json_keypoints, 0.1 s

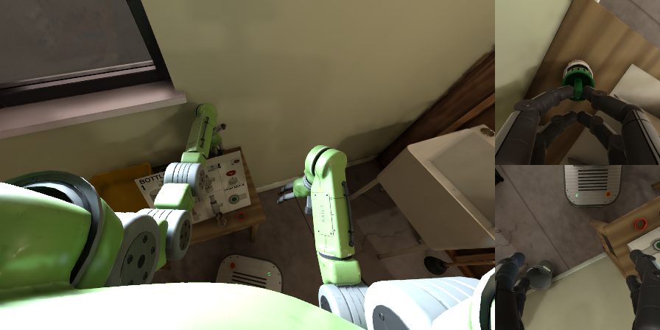R 366 -128 1052, 0 0 -100, 0 100 0, 126, tips 18 -74 147, 18 74 147, -18 74 147, -18 -74 147. L 602 280 926, 0 0 -100, -53 -85 0, 7, tips 18 12 147, 18 -12 147, -18 -7 146, -18 7 146. Base. Camera 101 14 1676, 52 10 -85, 19 -98 0
{"right": {"points": [366.6, -127.8, 1172.2, 366.4, -200.9, 1052.2, 366.4, -54.8, 1052.2], "thumb": [18.4, -73.8, 146.7], "index": [18.4, 73.6, 146.7], "middle": [-18.4, 73.6, 146.7], "ring": [-18.4, -73.6, 146.7]}, "left": {"points": [602.0, 280.5, 1046.0, 594.6, 268.7, 926.1, 609.0, 292.0, 926.0], "thumb": [18.4, 11.9, 147.1], "index": [18.4, -11.5, 147.3], "middle": [-18.4, -6.5, 146.2], "ring": [-18.4, 6.5, 146.2]}, "base": [0.0, 0.0, 0.000]}

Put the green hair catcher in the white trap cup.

{"right": {"points": [366.7, -128.1, 1172.1, 366.6, -201.1, 1052.1, 366.6, -55.0, 1052.1]}, "left": {"points": [601.2, 280.9, 1045.1, 596.5, 272.7, 925.1, 607.0, 289.7, 925.2], "thumb": [18.4, 6.9, 145.5], "index": [18.4, -3.9, 144.7], "middle": [-18.4, -3.5, 144.9], "ring": [-18.4, 3.5, 144.9]}, "base": [0.0, 0.1, 0.000]}
